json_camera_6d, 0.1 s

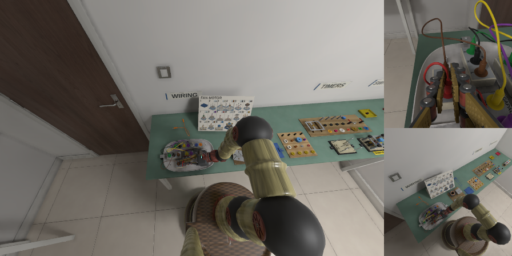R -62 236 891, -89 26 38, -1 -83 55, 9. Base. Camera 933, 0 -56 -83
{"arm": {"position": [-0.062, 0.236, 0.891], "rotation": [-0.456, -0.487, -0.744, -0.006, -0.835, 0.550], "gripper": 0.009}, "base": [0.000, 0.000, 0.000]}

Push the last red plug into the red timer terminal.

{"arm": {"position": [-0.061, 0.239, 0.898], "rotation": [-0.465, -0.485, -0.741, -0.005, -0.835, 0.550], "gripper": 0.024}, "base": [0.000, 0.000, 0.000]}
